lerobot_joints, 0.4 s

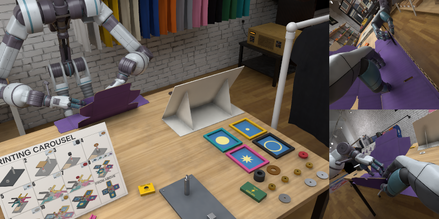R joints 14 38 -15 114 88 -36 4, 552 -99 49, -3 86 -51, 95 18 25, 4, tips 20 46 150, 29 70 152, 6 70 151. L joints 48 32 -38 104 65 -71 -48, 652 52 23, 22 -4 -97, -7 100 -5, 69, tips 21 -13 153, 30 -102 155, 6 -102 154. Torso joints 520. Base. Camera 2092 -443 907, -74 42 -52, 52 85 -4
{"right_j1.pos": 13.7, "right_j2.pos": 38.0, "right_j3.pos": -15.2, "right_j4.pos": 114.5, "right_j5.pos": 88.0, "right_j6.pos": -36.4, "right_j7.pos": 4.5, "right_grip.pos": 3, "right_thumb_x.pos": 20.4, "right_thumb_y.pos": 46.0, "right_thumb_z.pos": 150.1, "right_index_x.pos": 29.5, "right_index_y.pos": 70.5, "right_index_z.pos": 151.8, "right_middle_x.pos": 6.0, "right_middle_y.pos": 70.3, "right_middle_z.pos": 151.1, "left_j1.pos": 48.0, "left_j2.pos": 31.5, "left_j3.pos": -37.8, "left_j4.pos": 104.0, "left_j5.pos": 64.7, "left_j6.pos": -71.0, "left_j7.pos": -48.2, "left_grip.pos": 58, "left_thumb_x.pos": 20.8, "left_thumb_y.pos": -13.0, "left_thumb_z.pos": 153.2, "left_index_x.pos": 29.8, "left_index_y.pos": -102.4, "left_index_z.pos": 154.6, "left_middle_x.pos": 5.9, "left_middle_y.pos": -101.6, "left_middle_z.pos": 154.3, "t1.pos": 520.4, "forward.pos": 0.0, "left.pos": 0.0, "turn_left.pos": 0.0}

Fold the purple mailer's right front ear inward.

{"right_j1.pos": 13.6, "right_j2.pos": 37.8, "right_j3.pos": -15.6, "right_j4.pos": 114.8, "right_j5.pos": 87.5, "right_j6.pos": -36.2, "right_j7.pos": 4.6, "right_grip.pos": 0, "right_thumb_x.pos": 23.3, "right_thumb_y.pos": 56.1, "right_thumb_z.pos": 147.4, "right_index_x.pos": 29.7, "right_index_y.pos": 62.8, "right_index_z.pos": 150.2, "right_middle_x.pos": 6.0, "right_middle_y.pos": 68.5, "right_middle_z.pos": 151.9, "left_j1.pos": 47.8, "left_j2.pos": 31.3, "left_j3.pos": -38.5, "left_j4.pos": 103.1, "left_j5.pos": 63.7, "left_j6.pos": -70.8, "left_j7.pos": -48.6, "left_grip.pos": 55, "left_thumb_x.pos": 23.7, "left_thumb_y.pos": -17.1, "left_thumb_z.pos": 153.1, "left_index_x.pos": 30.8, "left_index_y.pos": -103.5, "left_index_z.pos": 155.3, "left_middle_x.pos": 5.9, "left_middle_y.pos": -101.7, "left_middle_z.pos": 154.2, "t1.pos": 519.3, "forward.pos": -0.1, "left.pos": 0.0, "turn_left.pos": 0.0}
